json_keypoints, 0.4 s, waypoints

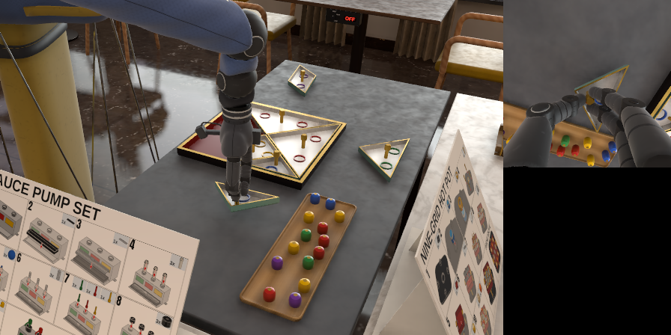R 525 -552 82, 1 0 -100, 9 100 0, 1, tips 0 -13 177, 15 12 179, -15 10 178. Base. Camera 590 -1496 737, -3 85 -53, 100 5 2
{"arm": {"points": [524.6, -552.7, 201.9, 524.4, -563.0, 81.9, 526.2, -541.9, 81.9], "thumb": [0.0, -13.0, 176.5], "index": [15.2, 11.8, 178.5], "middle": [-15.2, 9.6, 178.5]}, "base": [0.0, 0.0, 0.000]}

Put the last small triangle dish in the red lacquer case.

{"arm": {"points": [531.7, -480.3, 239.3, 534.4, -485.0, 119.0, 528.9, -465.8, 119.7], "thumb": [0.0, -2.4, 171.9], "index": [15.2, 3.8, 175.4], "middle": [-15.2, 1.3, 174.9]}, "base": [0.0, 0.0, 0.001]}
